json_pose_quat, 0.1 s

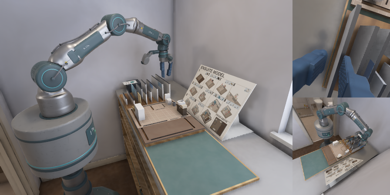R 623 420 179, 0 0 -100, -97 -22 0, 24. Base. Camera 413 -794 562, 5 91 -41, 99 -9 -7
{"arm": {"position": [0.623, 0.420, 0.179], "rotation": [0.002, 0.782, -0.623, 0.000], "gripper": 0.024}, "base": [0.000, 0.000, 0.000]}

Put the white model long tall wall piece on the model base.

{"arm": {"position": [0.624, 0.419, 0.179], "rotation": [0.001, 0.782, -0.623, 0.000]}, "base": [-0.016, 0.030, 0.001]}
